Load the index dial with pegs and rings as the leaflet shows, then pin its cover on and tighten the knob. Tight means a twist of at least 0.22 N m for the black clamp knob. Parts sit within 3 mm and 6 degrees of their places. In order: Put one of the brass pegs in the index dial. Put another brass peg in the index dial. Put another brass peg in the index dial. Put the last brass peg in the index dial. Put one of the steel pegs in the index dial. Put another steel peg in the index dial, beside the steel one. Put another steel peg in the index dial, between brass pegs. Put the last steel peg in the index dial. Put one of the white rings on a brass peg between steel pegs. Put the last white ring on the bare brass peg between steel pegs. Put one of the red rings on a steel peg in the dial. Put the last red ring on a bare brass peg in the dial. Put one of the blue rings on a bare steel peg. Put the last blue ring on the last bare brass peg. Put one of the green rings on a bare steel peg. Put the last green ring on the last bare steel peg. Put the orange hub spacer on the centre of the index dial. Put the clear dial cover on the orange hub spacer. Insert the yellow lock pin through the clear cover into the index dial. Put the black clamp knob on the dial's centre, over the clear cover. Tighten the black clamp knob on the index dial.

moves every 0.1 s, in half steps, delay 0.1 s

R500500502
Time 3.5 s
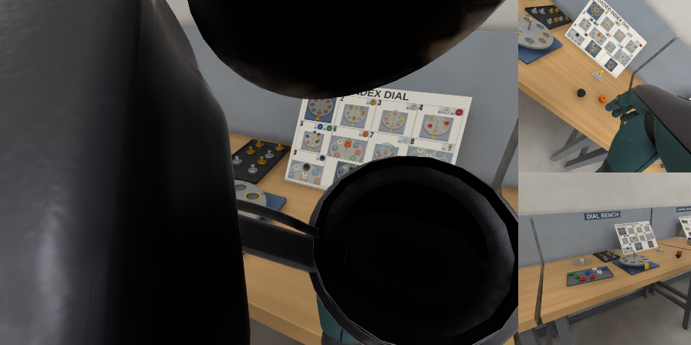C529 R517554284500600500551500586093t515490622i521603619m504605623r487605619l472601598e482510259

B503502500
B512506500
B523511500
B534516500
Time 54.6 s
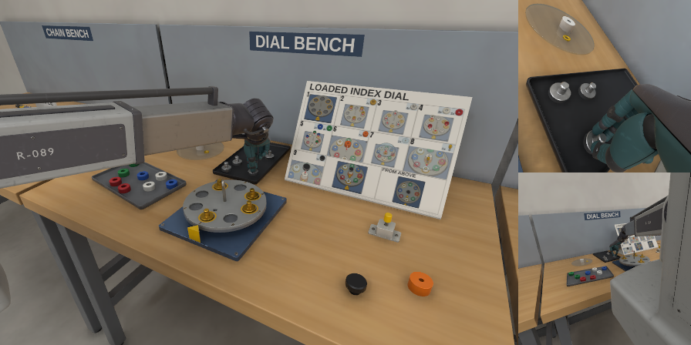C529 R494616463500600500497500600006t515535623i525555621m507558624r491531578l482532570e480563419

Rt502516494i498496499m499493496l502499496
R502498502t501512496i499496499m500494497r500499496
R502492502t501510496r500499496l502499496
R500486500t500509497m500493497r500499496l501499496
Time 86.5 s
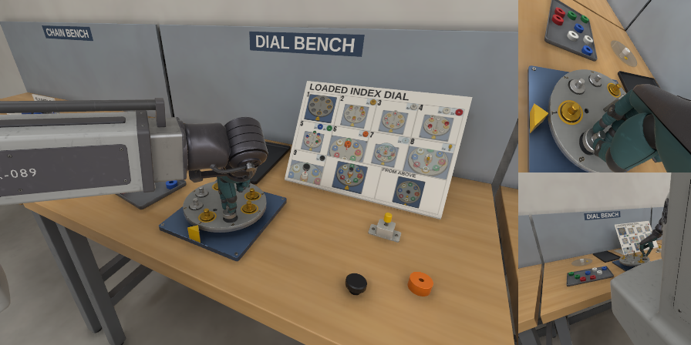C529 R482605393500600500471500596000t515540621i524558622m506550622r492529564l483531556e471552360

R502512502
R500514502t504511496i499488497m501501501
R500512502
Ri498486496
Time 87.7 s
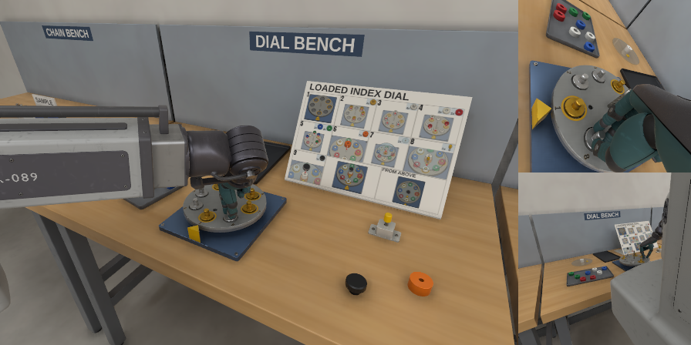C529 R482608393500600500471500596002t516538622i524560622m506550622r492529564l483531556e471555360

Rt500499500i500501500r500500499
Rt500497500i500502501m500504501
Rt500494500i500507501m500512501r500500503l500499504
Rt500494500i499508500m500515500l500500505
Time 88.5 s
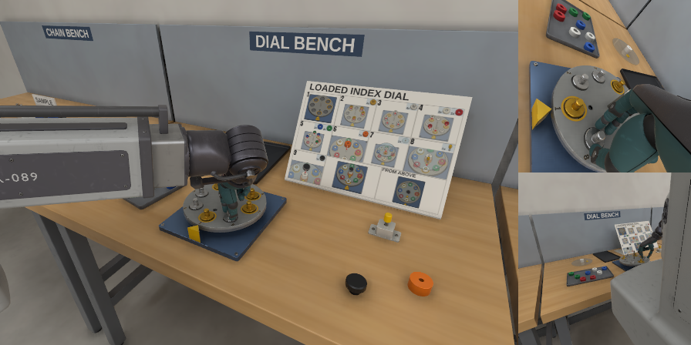C529 R482608393500600500471500596021t515531622i524567623m506568622r492530572l482531564e471555360

R499450510t500496500i500503500m500501500r500501503l500501506
R490432531t500493500i500506500m500506500r500501503l500501502
R486424553t500490500i500509500m500509500r500501502l500501502
R482428566t500491500i500508500m500508500l500501502
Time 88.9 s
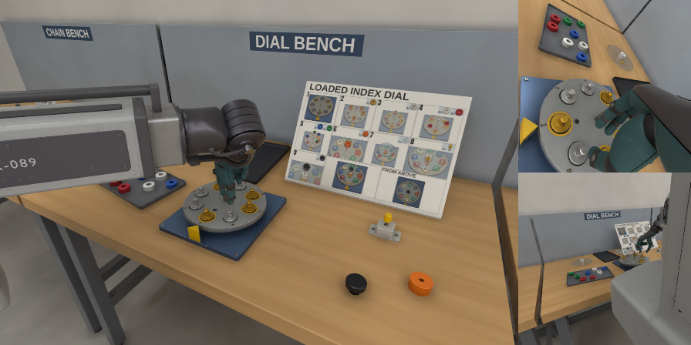C529 R481596398500600500471500596028t515526622i524569623m506570623r492531577l482532569e470547362

R482442568
R485474555
R492504535
R496510516
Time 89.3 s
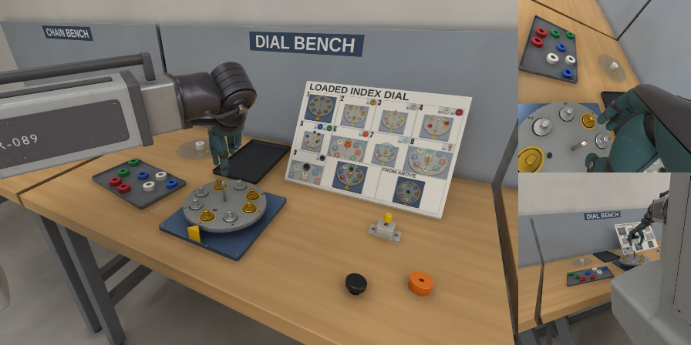C529 R478586409500600499471501596041t515519622i524576623m506576623r492532578l481532570e467537373

R500504504
hold
hold
B499500500
B491500500
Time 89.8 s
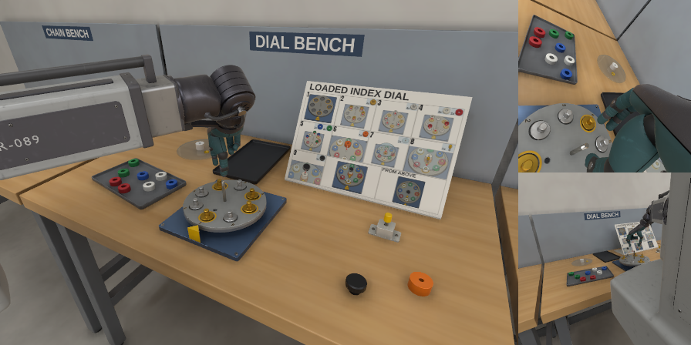C529 R477587411500600500471500596042t515519622i524576623m506576623r492532578l481532570e467538374

B476501500
B462501500
B455501500
B456500500
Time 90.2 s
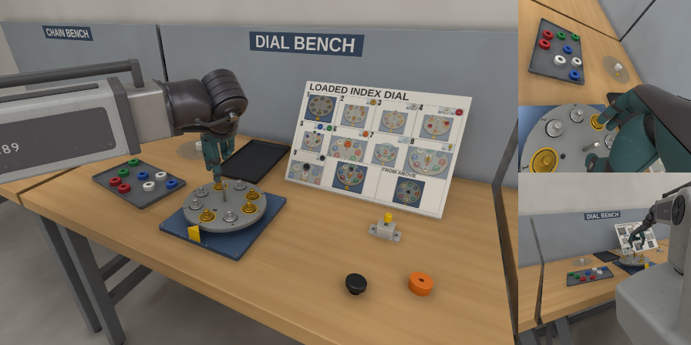C529 R474588406500600499471500596042t515519622i524576623m506576623r492532578l481532570e461538366

B465500500
B480500500
hold
hold
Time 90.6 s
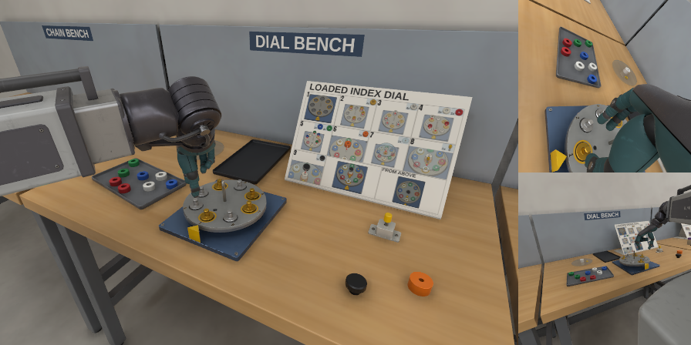C529 R464587390500600500471500596042t515519622i524576623m506576623r492532578l481532570e454538354

hold
hold
R488496513
R476496531
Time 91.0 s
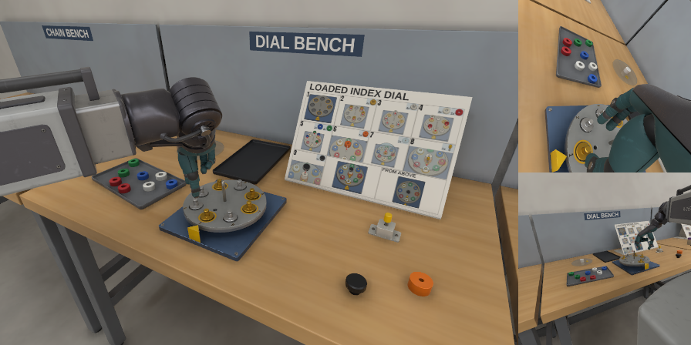C529 R464587390500600500471500596042t515519622i524576623m506576623r492532578l481532570e454538354

R460506552
R445518568
R437526575
R434528577
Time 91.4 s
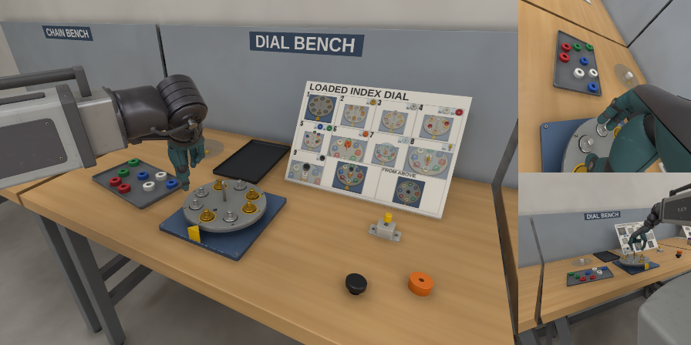C529 R457588398500600499471501596042t515519622i524576623m506576623r492532578l481532570e447539362

R434528577
R434530577
R434532577
R434532577
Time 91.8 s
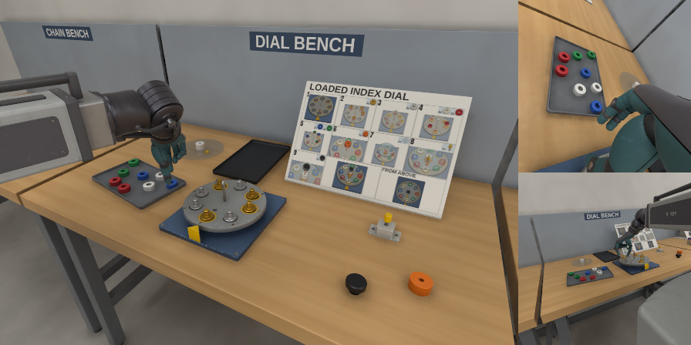C529 R443594415500600499471501596042t515519622i524576623m506576623r492532578l481532571e435544375

R436532577
R437536575
R439536573
R444538566
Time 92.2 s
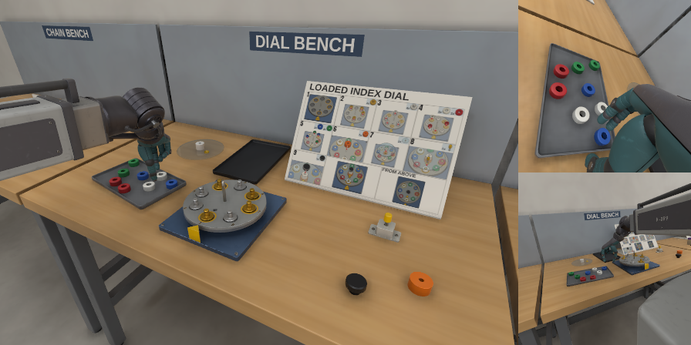C529 R427602433501600499471501596042t515519622i524576623m506576623r492532578l481532571e424550389

R462538546
R481534526
R493520511
hold
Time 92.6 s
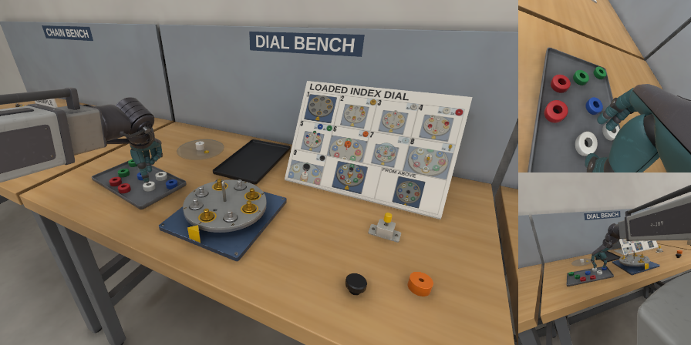C529 R418609443501600499471501596042t515519622i524576623m506576623r492532578l481532571e417556397

hold
hold
R504510500
R504520500
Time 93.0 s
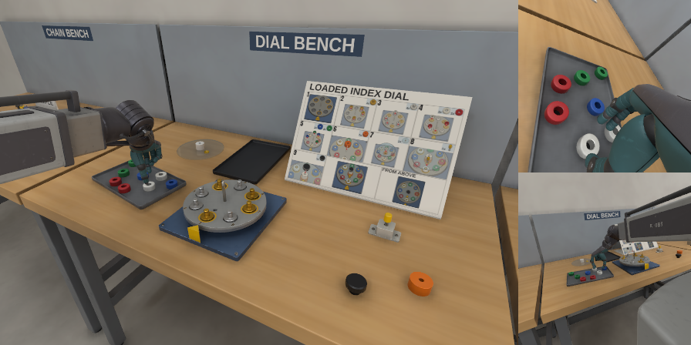C529 R418611444500600500471500596042t515519622i524576623m506576623r492532578l481532571e417557397

R504526500
R504530500
R502528500
R502520500
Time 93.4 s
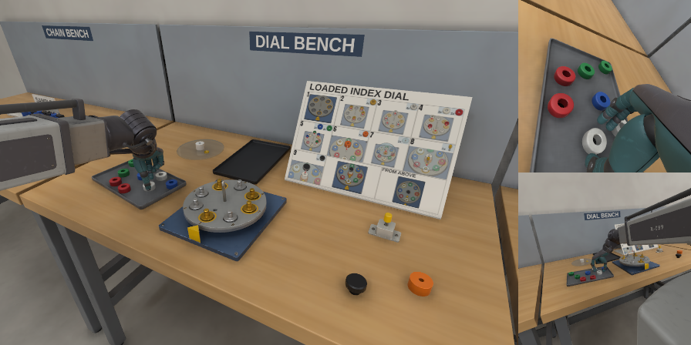C529 R418616444500600500471500596042t515519622i524576623m506576623r492532578l481532571e417562398

R502510500
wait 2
Rt500502500i500499500m500499500
Rt500505500i500495500m500496500
hold
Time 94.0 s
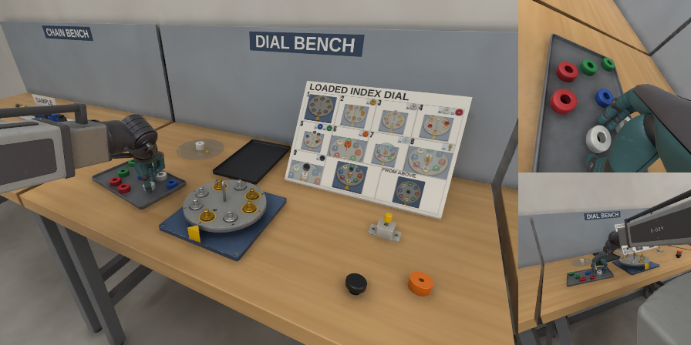C529 R418619444500600500471500596042t515519622i524576623m506576623r492532578l481532571e417564398

Rt500504500i500496500m500496500
Rt500503500i500497500m500496500
Ri500499500m500499500r500499499l501500500
Rt500507498i499496499m500497499r500499496l501499497
Rl502499496
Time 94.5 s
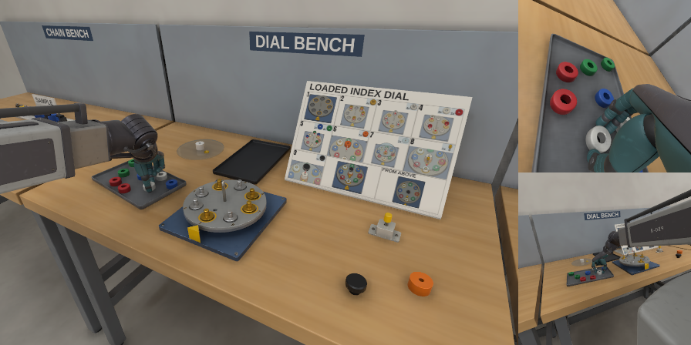C529 R418619444500600500471500596031t515524622i524570623m506570623r492532578l482532570e417564398

R500498500r500499496
R500482500i500496500m500497500r500499496l502500496
R502464500r500499496l501499496
R502458500r500499496l501499496
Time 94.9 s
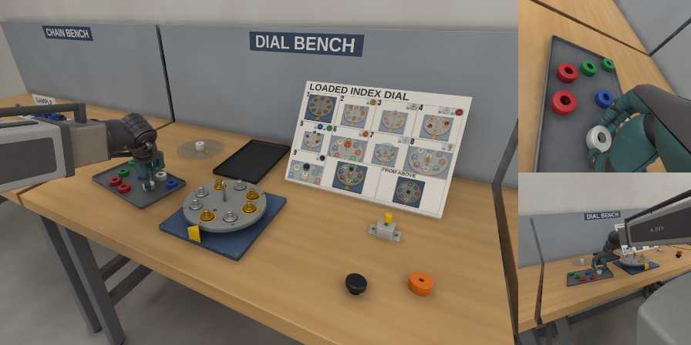C529 R418618444500600500471500596029t515526621i523570622m506570622r492531574l483531566e417563398

R502464500t501506499m500497499r500499496l501500497
R502478502i499496499m500496499r500499496l501500497
Rr500499496
R502500500
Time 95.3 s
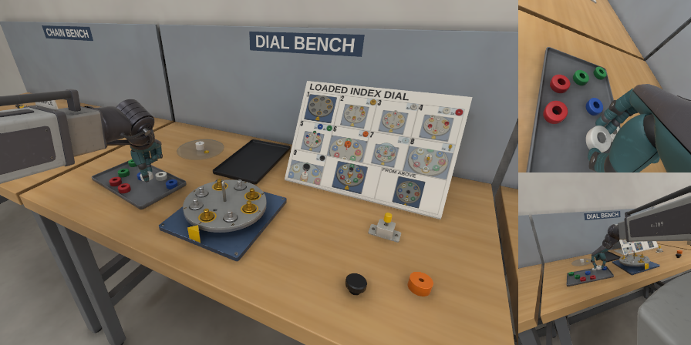C529 R418610444500600500471500596028t515526621i524569623m506569623r492529569l483530561e417556397

hold
R504498498t500507499m500497499r500500497l500501500
R511490489
R525482479
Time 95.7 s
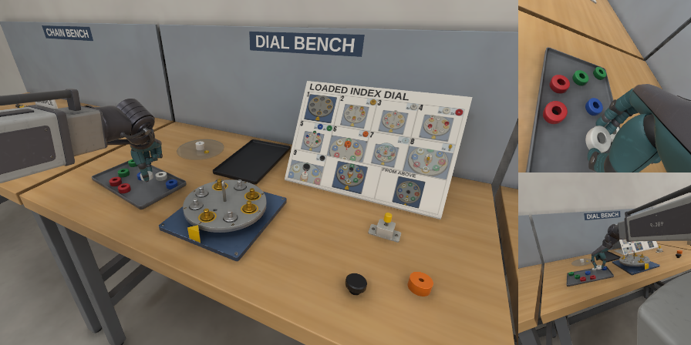C529 R418610444500600500471500596028t515525621i523569623m506569623r492528567l483530559e417556397

R545478459
R563478443
R570482434
R573484432
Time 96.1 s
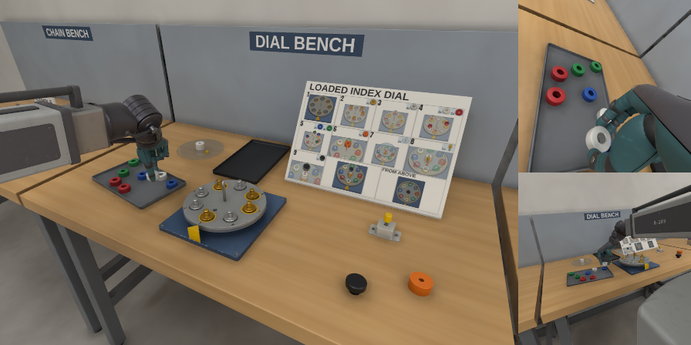C529 R427605436500600500471500596028t515525622i523569623m506569623r492529566l483531559e424553390

R573484430
R573484430
R573486430
R575488432
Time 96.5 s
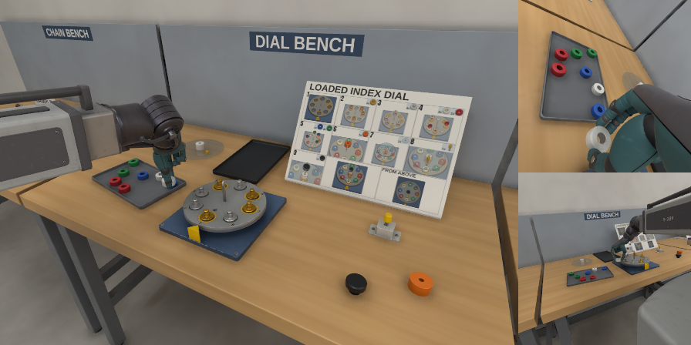C529 R441602422500600501471499596028t515525622i523569623m506569623r492529566l483531559e436550377

R575490432
R575492432
R570494434
R566498439
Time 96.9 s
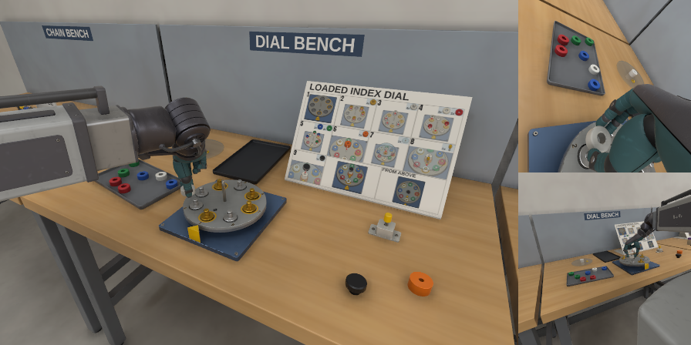C529 R458599405500600501471499596028t515525622i523569623m506569623r492529566l483531559e449548366

R545510459
R525520479
R511516493
hold
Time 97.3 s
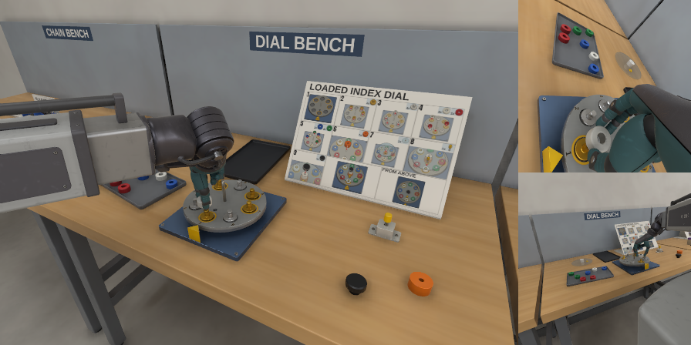C529 R468601396500600500471500596028t515525622i523569623m506569623r492529566l483531559e458549358

hold
hold
R500504502
R498508502
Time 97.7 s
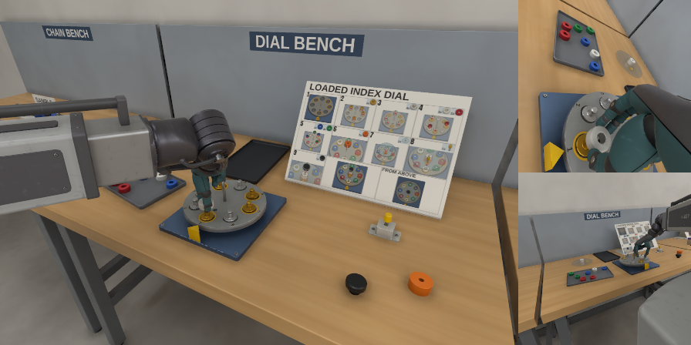C529 R468602396500600500471500596028t515525622i523569623m506569623r492529566l483531559e458550358

R498512502
R500514502
R502516500
R502518500
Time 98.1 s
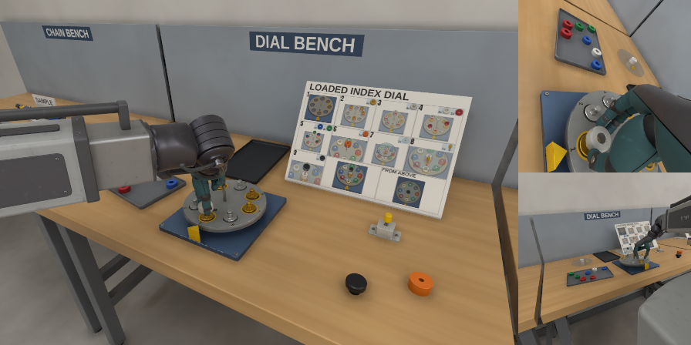C529 R468604396500600500471500596028t515525622i523569623m506569623r492529566l483531559e458552359

R502518500
R502516502
R500510502
hold
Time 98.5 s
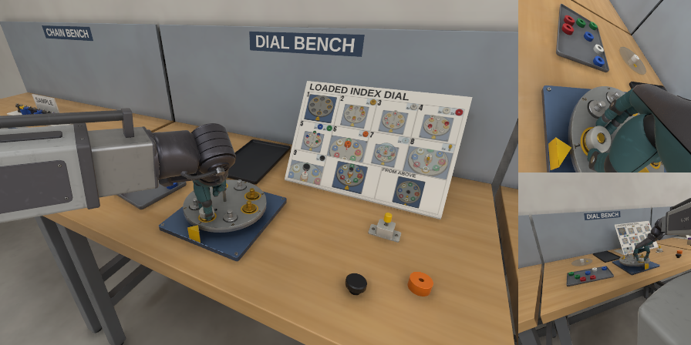C529 R468608396500600500471500596028t515525622i523569623m506569623r492529566l483531559e458555359

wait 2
Rt500504499i500498500m500499499r500500499
R502500500t499500500i499500500m500501500r500500499l499500500
Rt500499500i500501500r499500500l499500500
Rt500499500r499500500l501500500
Rt500499500i500501500m500501500r500500501l501500500
Rt500499500i500501500r501500500
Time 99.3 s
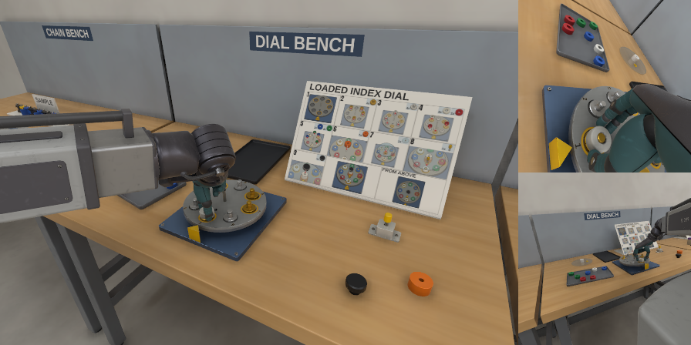C529 R468608396500600500471500596031t515524622i523570623m506570623r492529566l482531559e458555359

Rt500496500i500504500m500504500
Ri500503500r500500501l500500502
Rm500503500r499500503l500500506
R500496502i500501500l500501505
R500476502i500501500m500501500r499502506l500501507
R497458508t500499500i500502500m500502500r499502506
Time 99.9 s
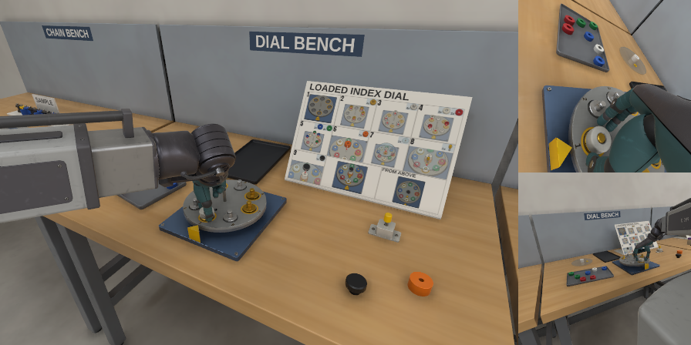C529 R468607396500600500471500596039t515520622i523574623m506574623r492529570l482531563e458555359

R480458530500492500500r500502506l500501503
R463470554500484500500r500501503l500501502
R451484573500478500500r500501502l500501502
R444494582500476500500l500500504
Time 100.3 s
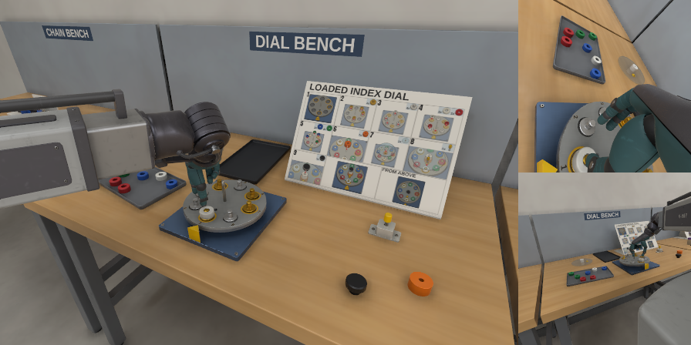C529 R464599402500600500465500594041t514519622i523575623m506576623r492531576l482532567e456548364

R439502585500474502500
R439506585500474502500l500500501
R441510586502476502500l500500501
R442514584502476500500
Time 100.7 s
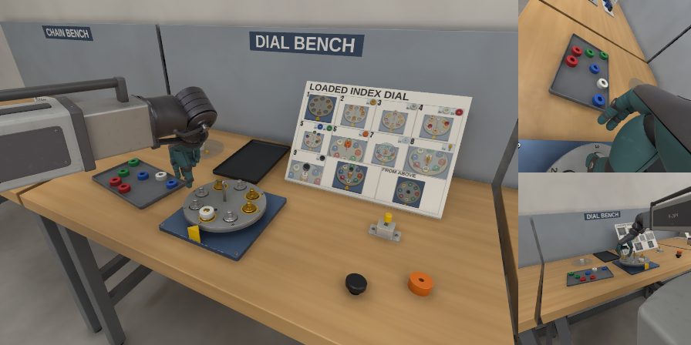C529 R452599417501600499450501587041t514519622i523576623m506576623r491532578l482532570e450547382

R442516584502474500500
R441516586502474502500
R441518586502476502500
R442522582502476500500
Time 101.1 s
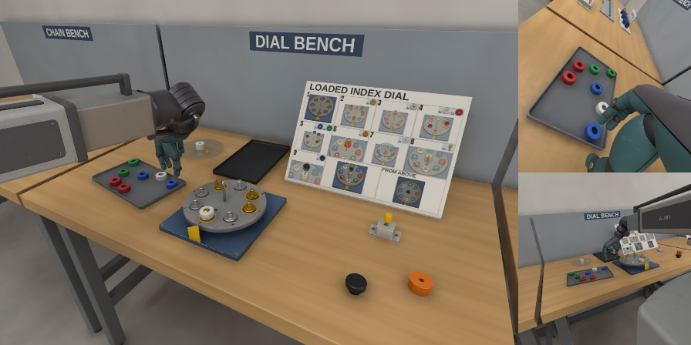C529 R438602438500600499433501574042t514519622i523576623m506576623r491532578l481532571e443550401

R444524578502476500500
R451526573502478500500
R466530550500486502500
R483528526500494502500
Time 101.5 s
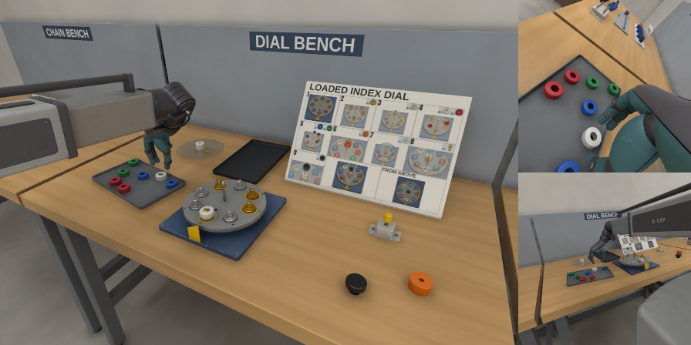C529 R427606453501600500422501563042t514519622i523576623m506576623r491532578l481532571e436555420

R495516509502498500500
R500506502
hold
hold
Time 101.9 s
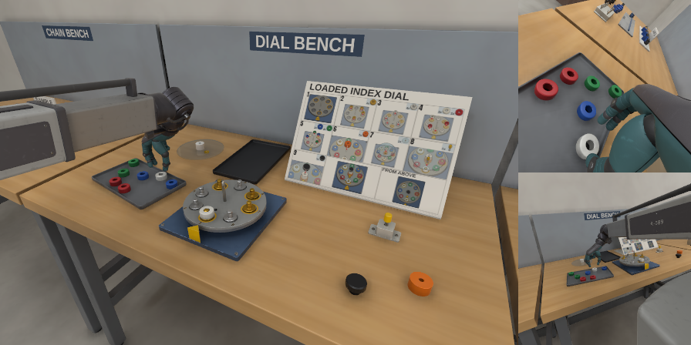C529 R423611459501600500419501558042t514519622i523576623m506576623r491532578l481532571e435558424

R504508500
R504518498
R504526498
R502530500
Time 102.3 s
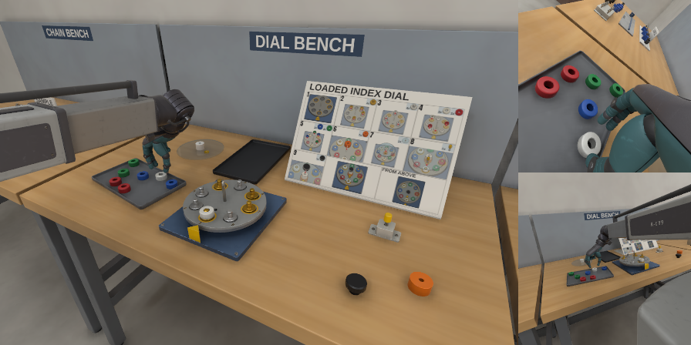C529 R423612459500600500419500559042t514519622i523576623m506576623r491532578l481532571e435560424

R502526500
R502520500
R502510500
hold
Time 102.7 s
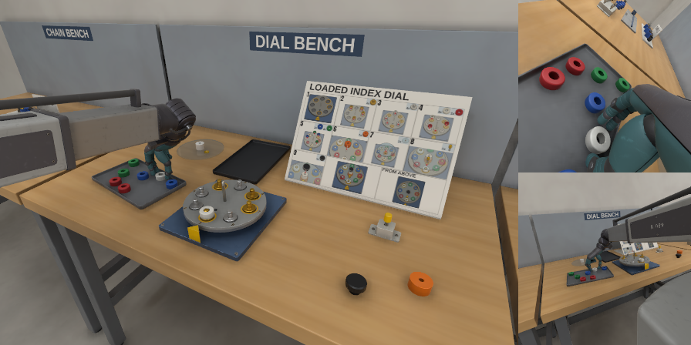C529 R423618458500600500419500559042t514519622i523576623m506576623r491532578l481532571e435565424

Rt501502500i500499500m500499500
Rt501505500i500496500m500495500
hold
Rt500504500i500496500m500495500
Rt500501500i500501500m500499500
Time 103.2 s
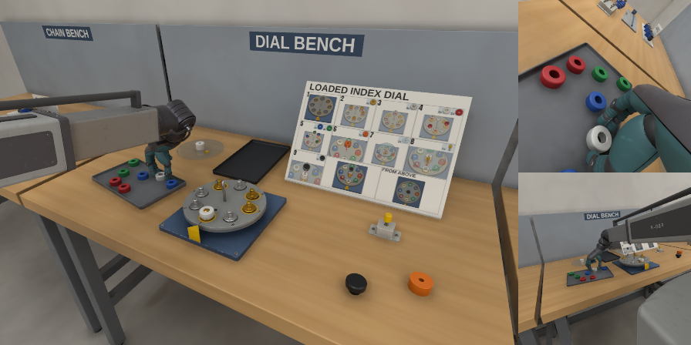C529 R423619458500600500419500559034t515523622i523572623m506572623r491532578l481532571e435565424

Rt500505499i500498500m500498500r500499498l501500498
Rt500501500i500499500m500499500r500499500l501500500
Rt500501500i501500500
Rt500505499i500499500m500497499r500500498l501500499
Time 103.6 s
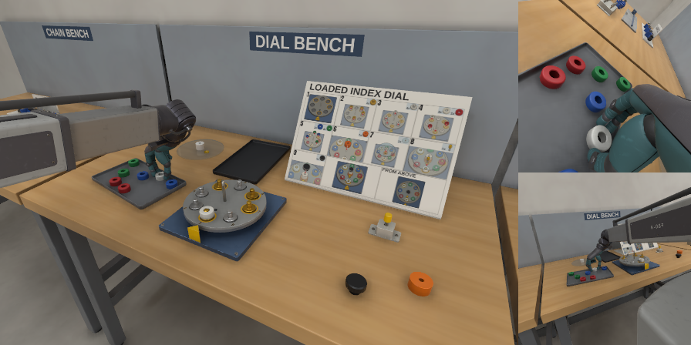C529 R423619458500600500419500559030t515525622i523571623m506571623r492531577l482532570e435565424

Rt500507498i500498500r500499496l502499496
R502498500i499497500m500496499
R502482500r500499496l502499496
R500464500t500505499i500497499m500495499r500499496l501500497
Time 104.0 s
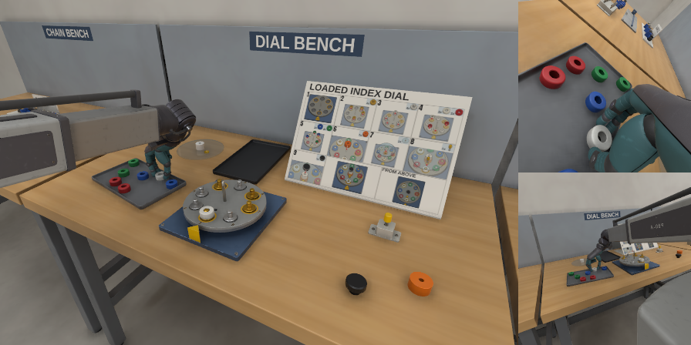C529 R423618459500600500419500559029t515527621i524571623m506570623r492530575l483531566e435565424

R500458500r500499496l501500497
R502464500r500499496l501500497
R502478500t501507499r500499496
Rr500499496l500500498
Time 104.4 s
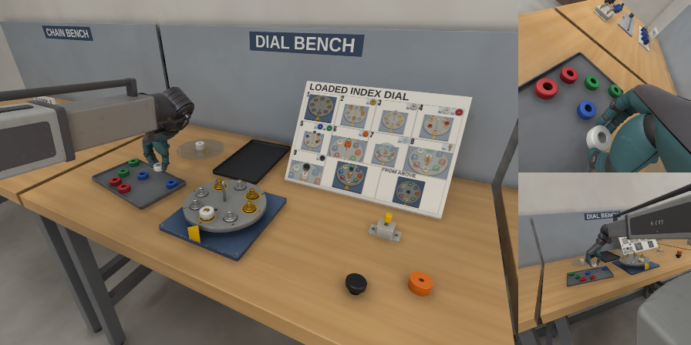C529 R423611459501600500419500559028t515526622i524570622m506570623r492529571l483530563e435558424

hold
Rt500507498r500500497l500501499
R504498498
R513488492
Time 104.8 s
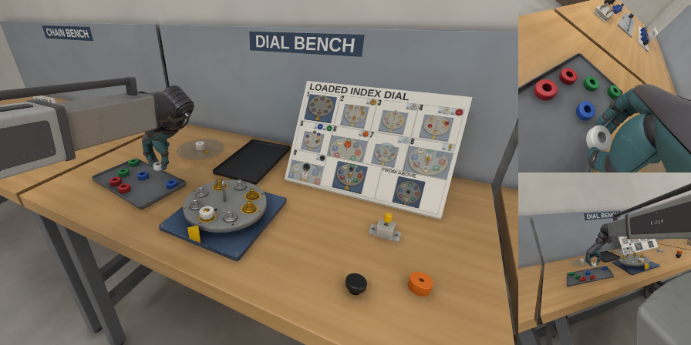C529 R423610458500600500419500559028t516527622i524570622m506570623r492528568l483531560e435557424

R528480483500502500500r500500498l501500500
R552476470500504500500
R572476458500504500500
R580478453500506500500
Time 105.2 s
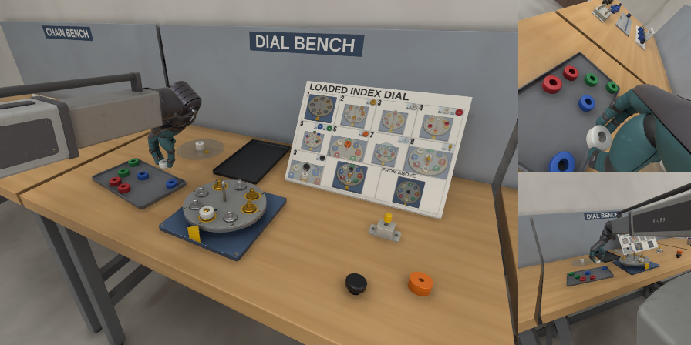C529 R431605454501600500420500560028t516527622i524570622m506570623r492529567l483531559e440554421

R582480452500506500500
R585482450498506500500
R585484450498506500500
R585486450500506500500
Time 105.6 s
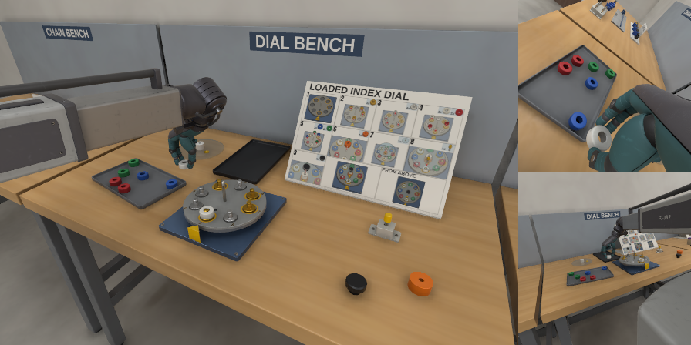C529 R447602444500600500423500563028t516527622i524570622m506570623r492529567l483531559e454550411

R585488450500506500500
R582492452498506500500
R574498457498506500500
R552508468
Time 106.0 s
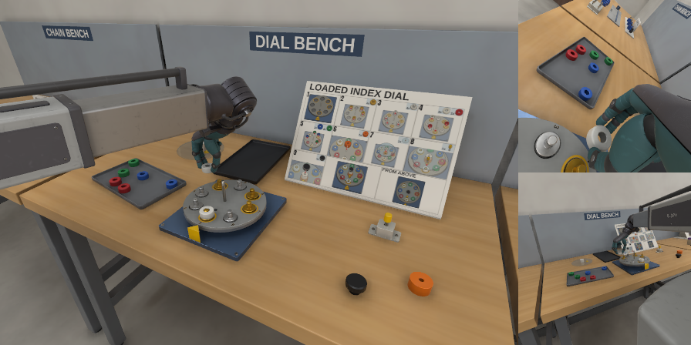C529 R467599432500600500426500567028t516527622i524570622m506570623r492529567l483531559e470548401

R528518483498502498500
R511516495
hold
R500500500500500500500
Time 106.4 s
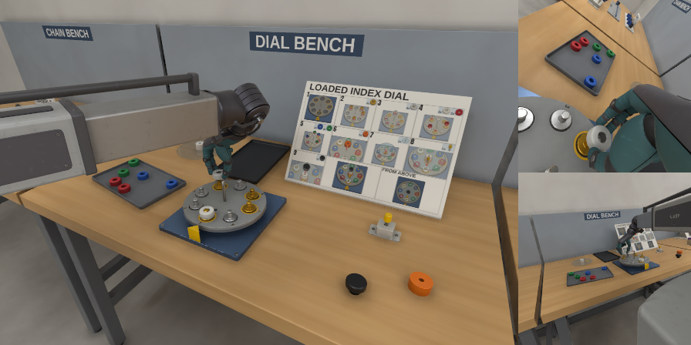C529 R473602429500600500427500568028t516527622i524570622m506570623r492529567l483531559e476550397

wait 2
R500502502
R500506502
R500510502
R500514500
